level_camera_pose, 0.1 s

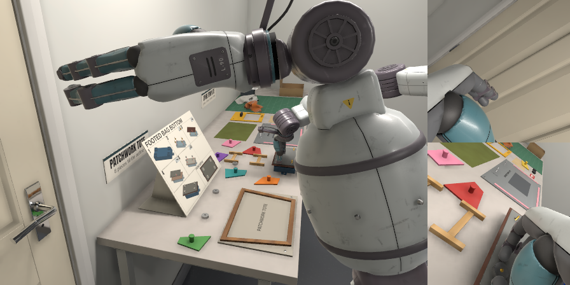R 289 588 1279, 1 100 1, 23 -1 97, 15, tips 23 32 132, 26 79 135, 9 56 79. L -120 48 419, -73 9 68, 66 -19 73, 119, tips 21 14 152, 30 -130 154, 6 -130 154. Base. Camera 636, 0 36 93, 100 1 0
R572647570501600501523499597015t500500500i500500500m500500500 L470512355427509568566481573119t500500500i500500500m500500500 B500500500

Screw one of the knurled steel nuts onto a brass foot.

R572647570501600500472500596016t500500501i499503500m500499506
